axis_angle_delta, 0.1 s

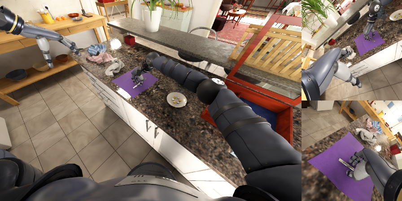R 639 144 16, 0 0 -100, 46 89 0, 25, tips 15 27 124, 21 67 125, 4 66 125, -12 65 122, -28 68 110. L 500 420 254, 0 0 -100, -85 52 0, 96, tips 15 12 123, 21 -106 124, 4 -106 125, -13 -107 122, -28 -104 102. Base. Head 6 52. Camera 125 8 484, 62 6 -78, 10 -100 0

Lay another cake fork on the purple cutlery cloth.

right position: 0.0 0.0 0.0; rotation: -0.47 0.85 0.25 0.2; gripper: 2.8; thumb: 0.0 -0.2 0.0; index: 0.0 0.1 0.0; middle: 0.0 0.2 0.0; ring: 0.0 0.2 0.0; little: 0.1 0.3 0.0
left position: 0.0 0.0 0.0
base: 0.0 0.0 0.0
head: -0.1 0.0
